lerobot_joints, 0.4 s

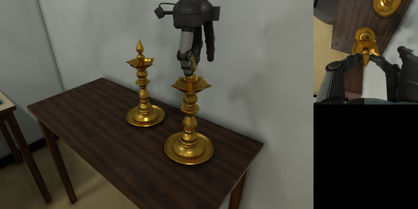R joints 1 38 1 108 -1 34 -34, 699 1 310, 1 0 -100, 82 57 0, 21, tips 0 -24 176, 30 97 175, 0 20 178, -30 98 175. Torso joints 697. Camera 345 -462 522, 40 77 -50, 88 -48 -4
{"j1.pos": 0.6, "j2.pos": 38.0, "j3.pos": 0.9, "j4.pos": 107.7, "j5.pos": -1.0, "j6.pos": 34.1, "j7.pos": -34.0, "grip.pos": 14, "thumb_x.pos": 0.0, "thumb_y.pos": -24.1, "thumb_z.pos": 175.8, "index_x.pos": 30.3, "index_y.pos": 96.7, "index_z.pos": 175.1, "middle_x.pos": 0.0, "middle_y.pos": 20.2, "middle_z.pos": 178.0, "ring_x.pos": -30.3, "ring_y.pos": 97.5, "ring_z.pos": 175.0, "t1.pos": 696.7}

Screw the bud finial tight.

{"j1.pos": -9.6, "j2.pos": 38.6, "j3.pos": -12.1, "j4.pos": 107.5, "j5.pos": 12.3, "j6.pos": 35.0, "j7.pos": 3.7, "grip.pos": 4, "thumb_x.pos": 0.0, "thumb_y.pos": -9.8, "thumb_z.pos": 170.6, "index_x.pos": 30.3, "index_y.pos": 94.6, "index_z.pos": 176.6, "middle_x.pos": 0.0, "middle_y.pos": -0.8, "middle_z.pos": 169.2, "ring_x.pos": -30.3, "ring_y.pos": 94.5, "ring_z.pos": 176.7, "t1.pos": 697.6}
